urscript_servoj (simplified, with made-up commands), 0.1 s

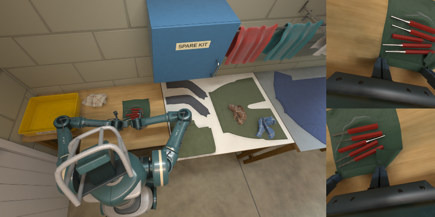R joints 92 33 -105 125 -122 79 -83, 413 -88 25, 41 1 -91, 1 -100 -1, 2. L joints 87 25 -100 120 58 -86 99, 415 47 22, 41 1 -91, 2 -100 -1, 2. Torso joints 322. Base. Camera -56 -201 1080, 49 -6 -87, -9 -100 2
right: servoj([1.6031, 0.5818, -1.8313, 2.1836, -2.1215, 1.3841, -1.4523])
right: rq_move(251)
left: servoj([1.5129, 0.4349, -1.7391, 2.0871, 1.0103, -1.4931, 1.7274])
left: rq_move(250)
set_torso([0.322])
set_base([0.000, 0.000, 0.0000])

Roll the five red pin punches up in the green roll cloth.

right: servoj([1.6015, 0.5853, -1.8334, 2.1849, -2.1249, 1.3821, -1.4530])
right: rq_move(225)
left: servoj([1.5110, 0.4382, -1.7412, 2.0914, 1.0068, -1.4928, 1.7293])
left: rq_move(225)
